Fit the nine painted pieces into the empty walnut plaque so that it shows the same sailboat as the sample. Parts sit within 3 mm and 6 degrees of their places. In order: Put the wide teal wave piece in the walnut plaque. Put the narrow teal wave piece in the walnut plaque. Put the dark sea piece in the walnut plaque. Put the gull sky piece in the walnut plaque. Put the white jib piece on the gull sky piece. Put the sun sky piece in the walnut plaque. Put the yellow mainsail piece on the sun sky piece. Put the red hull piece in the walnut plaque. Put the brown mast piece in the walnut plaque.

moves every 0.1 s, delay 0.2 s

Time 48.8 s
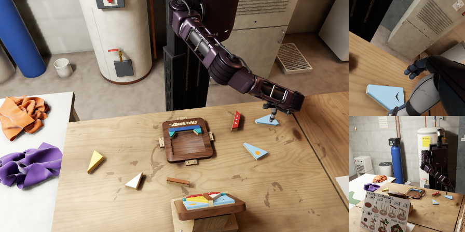C551 R603697418499600501517499599066t513500605i520578605m506578605r492534555l482533549e543629409

hold
hold
hold
R500504502
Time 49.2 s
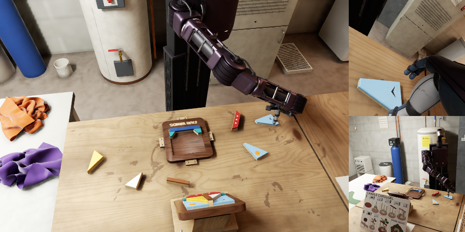C551 R606700418500600500518500598066t513500605i520578605m506578605r492534555l482533549e546632411

R500509502
R500514502
R500516501
R500514501
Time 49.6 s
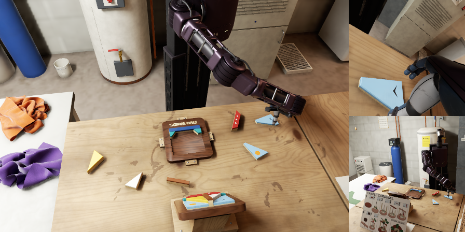C551 R606703418500600500519500598066t513500605i520578605m506578605r492534555l482533549e547634412

R500510501
R500506501
R500502501
hold
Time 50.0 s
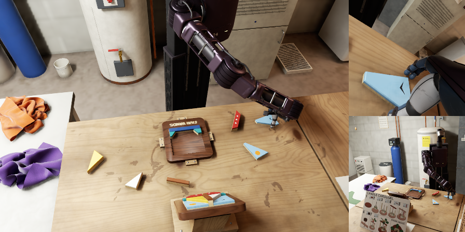C551 R606708418500600500519500598066t513500605i520578605m506578605r492534555l482533549e548637413

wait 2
Rt500505500i500495500m500495500
hold
Rt500505500m500495500
Rt500505500i500495500m500495500
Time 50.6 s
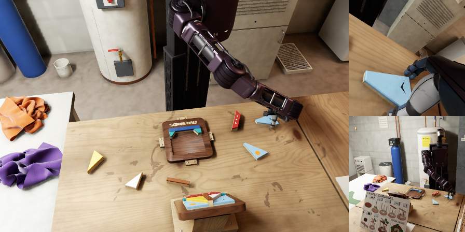C551 R606708418500600500518500598061t513502605i520576605m506576605r492534555l482533549e548638414

Rt500505500i500495500m500495500
Ri500495500m500495500
Rt500499500i500499500m500495500
Rt500499500m500498500
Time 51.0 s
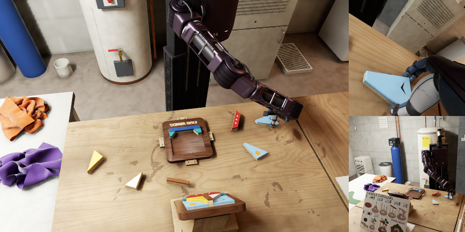C551 R606708418500600500518500598051t513507605i520570605m505570605r492534555l482533549e548638414

Rt500507500i499497500
Rt501515499i499494499m500497499r500500497l500500498
Rt501519498i499492499m500494498
Ri499491499
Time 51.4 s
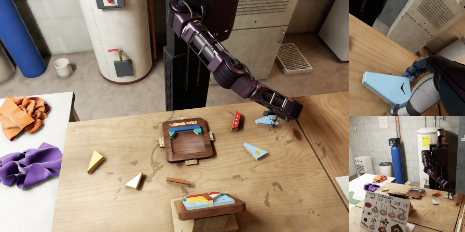C551 R606708418500600500518500598049t513507605i520570605m505568605r492534555l482533549e548638414

R500496502t501517498i499488499m500492499r500500498l501500498
R500491502r500500498
R498483500500502500500r500500498l501500498e495486492
R495474498500504500500r500500498l500500498e489477488
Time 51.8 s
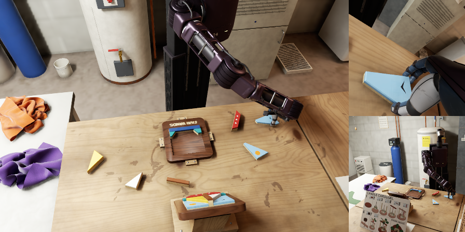C551 R606707418500600500518500598046t513510605i521570605m505566605r492534552l482533547e548637413

R486474494500509500500e474475482
R473482489500517501500m500495499r500500498l500500498e455484477
R458491482500526501500e436490474
R447495476500534500500e422488477
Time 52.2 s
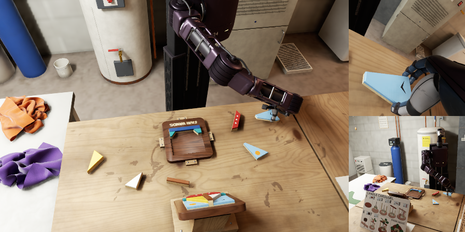C551 R602698417500600499527501596045t513510605i521570605m505565605r492534550l482533545e542629408

R441498474501538499500m501495499r499501499l500501499e417485485
R438499473501540499500e418484494
R438500474501540500500e424483502
R439499474500539501500
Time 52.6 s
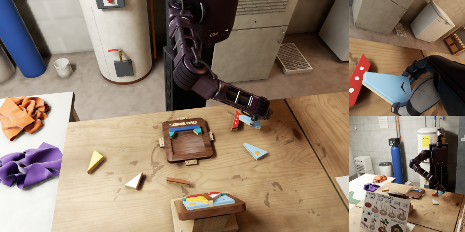C551 R580697406500600500569500572045t512510605i521570605m505565605r492534548l482534543e513624400

R438499473500539501500i497488499r500501499l500501500e431491516
R438499473501540500500e430500524
R438500474501540500500
R440500474500539501500
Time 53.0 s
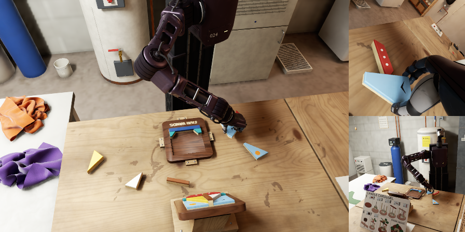C551 R551697393500600500599500516045t512510605i521570605m505565605r491535547l482535543e476618406

R446499475500536501500
R455500480500530501500
R468501485500521501500
R482504492500512501500
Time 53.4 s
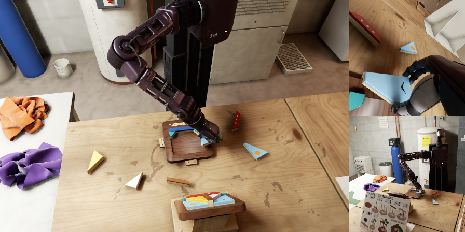C551 R531697384500600501596500471045t513510605i521570605m505565605r491535547l482535543e461617414

R493505496
hold
R501501500
hold
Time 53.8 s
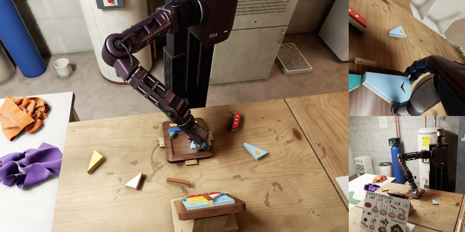C551 R524698381500600501590500456045t513510605i521570605m505565605r491535547l482535543e455618419

R501500501499501500500
hold
hold
hold
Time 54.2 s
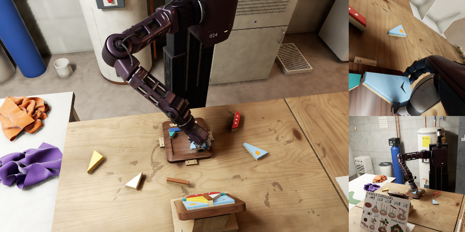C551 R524698381500600500590500456045t513510605i521570605m505565605r491535547l482535543e455618419

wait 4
R502499501
hold
hold
hold
R501501501
R501503501501501500500
R501504501
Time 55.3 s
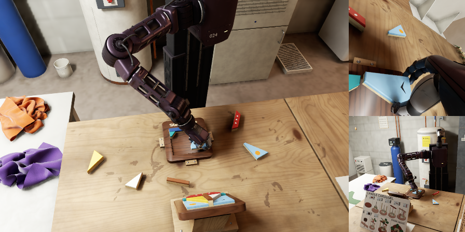C551 R524698381500600500590500456045t513510605i521570605m505565605r491535547l482535543e455618419

R501505501500501501500e500505499
R501505501
R501505502
R500505503
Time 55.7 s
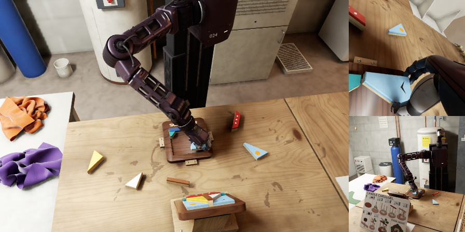C551 R524700381500600501589501455045t513510605i521570605m505565605r491535547l482535543e456619418

R500506503
R501506502
R501505501
R501505501
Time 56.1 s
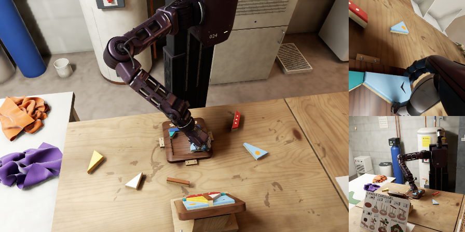C551 R524702382499600501589501454045t513510605i521570605m505565605r491535547l482535543e456620418

R502503501
R503502500
hold
hold
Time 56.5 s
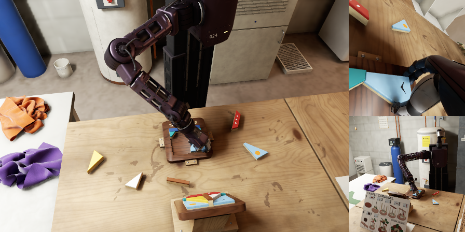C551 R524704381499600501589501454045t513510605i521570605m505565605r491535547l482535543e457621417

R501500501t502517498m501496499
Rt501508500i499494500m501498500
R501499501t500499500i500501500m500501500
Rt500498500i500503500m500502500e498504503
R501498501t500496500i500504500m500505500
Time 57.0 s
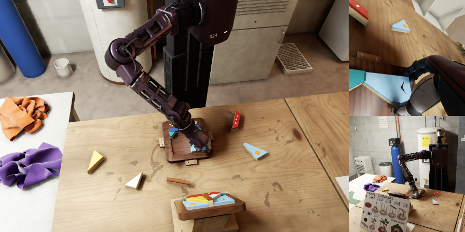C551 R524705381499600500589501454046t513509605i521570605m505565605r491535547l482535543e457621417

R501495501t500496500i499505500m500508500r500500501l500499502
R500490501i499503500m500508500r500499503l500498503e495502505
R498484499t500499500i499500500m500504500r500497504l501498505e490501509
R493480497500501500500r500499505l500500503e487500512
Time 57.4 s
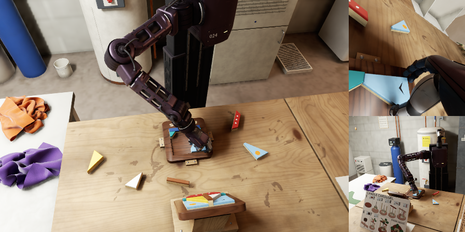C551 R525703381499600500589501455056t513505605i520575605m505572605r492535548l482535544e456622418

R481485489500504500500l500500503e486501514
R469493482500506500500r500501503
R457498475500508500500r500500502
R451499470500509500500r500500502l501500501
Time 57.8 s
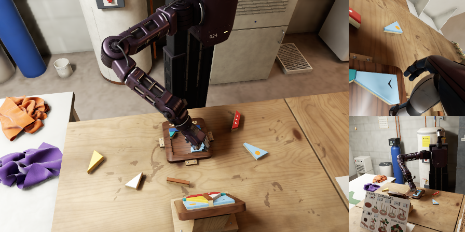C551 R517697377499600501587501450057t512504605i520574605m505574605r492534553l482533549e450623424

R447500467500510500500
R446500467499510500500
R446500467499510500500l500499501
R445500467499510500500
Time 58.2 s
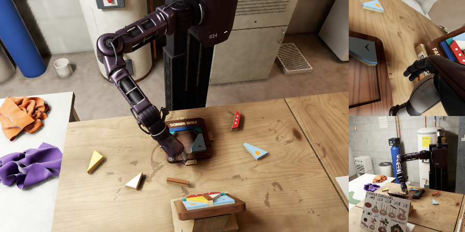C551 R498697365500600501580501441057t512504605i520574605m505574605r492534555l482533549e447623427

R446499468500510501500
R449499469500510501500
R457499473499508500500
R467500479499506500500e516506484
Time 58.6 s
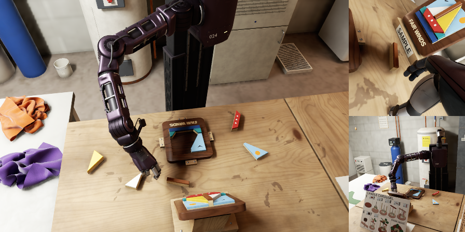C551 R476697352500600501571500430057t512504605i520574605m505574605r492534555l482532550e448625426

R480502488499504501500e512505488
R491503494e508506492
R497503499500501501500
hold
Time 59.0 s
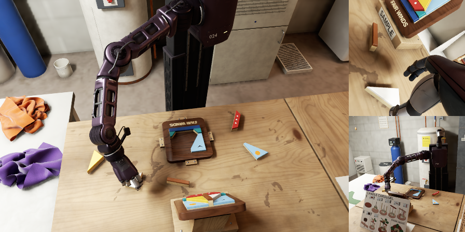C551 R463698344501600500566500424057t512504605i520574605m505574605r492534555l482532550e454628420

R501500501
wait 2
R502503501t500504500i500496500m500495500
R502508502
R501513501t500504500i500496500m500495500
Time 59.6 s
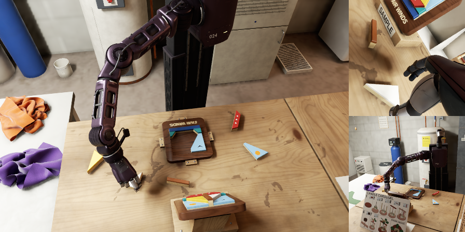C551 R463698344500600500565500424057t512504605i520574605m505574605r492534555l482532550e454628420

R500515501t500504500i500497500
R501513501m500498500l500500499e505514499
R501510502
R501505502t500505500i500497500m500497500
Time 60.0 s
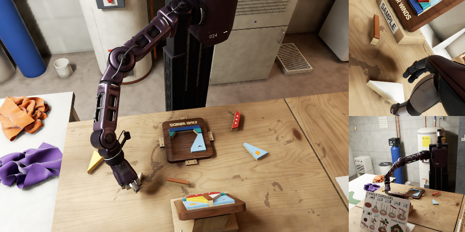C551 R463703344500600500565500424048t513508605i520570605m505569605r492534555l482532550e456631419

Rt500501500i500499500m501500500
Rl501500501
Rt500498500
Rm500501500
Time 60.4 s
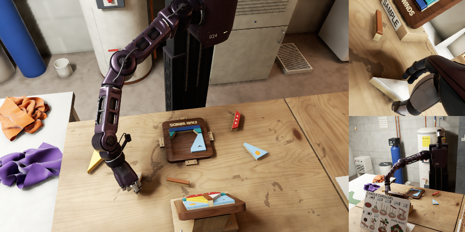C551 R463706344500600500565500424042t513512605i520567605m505567605r492534555l482532550e457634419

hold
hold
R501498501
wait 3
Rt500505500i500495500m500495500
hold
Rt500505500i500495500m500495500
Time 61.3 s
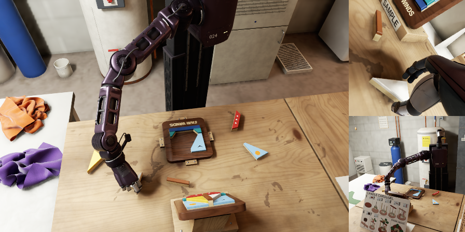C551 R463706344500600500565500424044t513511605i520568605m506568605r492534555l482532550e457634419

Rt500505500i500495500m500495500
Rt500504500i500495500m500495500
Rt500505500i500494500m500495500
Rt500501500i500499500m500495500
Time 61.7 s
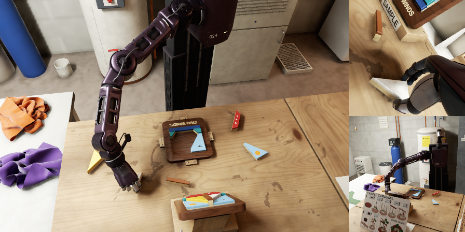C551 R463706344500600500565500424033t513516605i520562605m505562605r492534555l482532550e457634419

Rm500495500
Rt500507498i500496499m500498499l500500499
Rt501514497i499492498m500497498r500500497l500500498
Rt501514497
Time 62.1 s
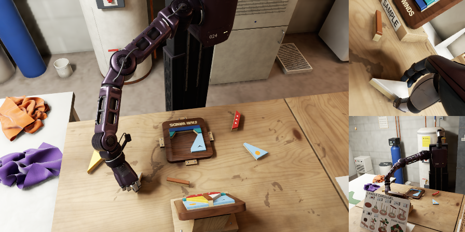C551 R463706344500600500565500424029t513517605i520560606m505557606r492534555l482532550e457634419

Ri499491498m500496499l501500498
R501497501r500500498l501500498
R501492501r500500498
R501484501t502513497r500500498l500500498
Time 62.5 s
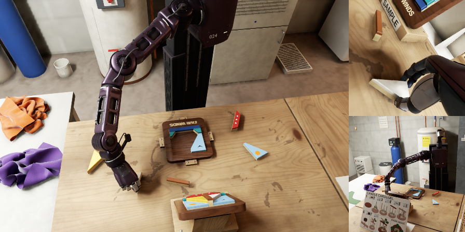C551 R463706344500600500565500424025t512520604i521559606m505556605r492534553l483532548e457634419

R501476502i498491498r500500498l500500498
R501474502t502514497r500500498
R501479502i498490498r500500498l500501498
R501488501r500501498
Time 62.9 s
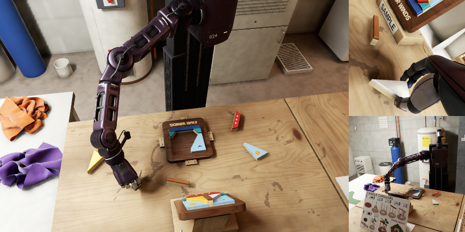C551 R463700344500600500565500424025t512520604i521559606m505556605r492534551l482532546e454631420

Rm500496498
R501498500t502514496l500501499
Rt502515496i498489497r500501499
hold
